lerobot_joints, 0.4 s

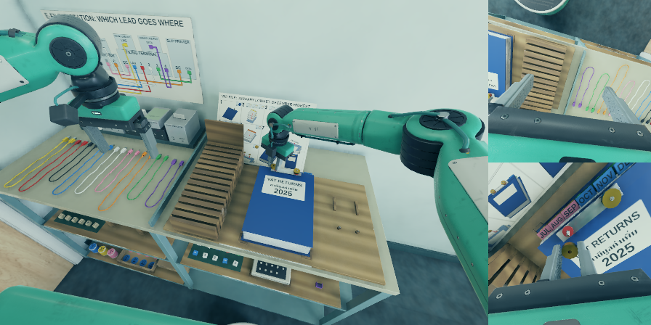R joints 91 8 -113 64 -78 70 89, 700 -15 117, 1 0 -100, -59 -81 -1, 25. L joints 115 69 -94 125 109 -101 57, 435 324 379, 0 0 -100, 0 100 0, 110. Torso joints 704. Base. Camera 137 15 678, 70 11 -70, 16 -99 0
{"right_j1.pos": 91.5, "right_j2.pos": 7.8, "right_j3.pos": -112.7, "right_j4.pos": 63.5, "right_j5.pos": -78.4, "right_j6.pos": 70.1, "right_j7.pos": 89.5, "right_grip.pos": 22, "left_j1.pos": 115.3, "left_j2.pos": 69.0, "left_j3.pos": -93.8, "left_j4.pos": 124.5, "left_j5.pos": 108.8, "left_j6.pos": -100.9, "left_j7.pos": 57.1, "left_grip.pos": 100, "t1.pos": 704.4, "forward.pos": 0.0, "left.pos": 0.0, "turn_left.pos": 0.0}

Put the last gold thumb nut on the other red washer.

{"right_j1.pos": 90.7, "right_j2.pos": 7.7, "right_j3.pos": -112.4, "right_j4.pos": 60.0, "right_j5.pos": -78.1, "right_j6.pos": 70.6, "right_j7.pos": 86.3, "right_grip.pos": 0, "left_j1.pos": 115.2, "left_j2.pos": 69.0, "left_j3.pos": -93.8, "left_j4.pos": 124.5, "left_j5.pos": 108.8, "left_j6.pos": -100.9, "left_j7.pos": 57.1, "left_grip.pos": 100, "t1.pos": 704.4, "forward.pos": 0.1, "left.pos": -0.1, "turn_left.pos": 0.0}
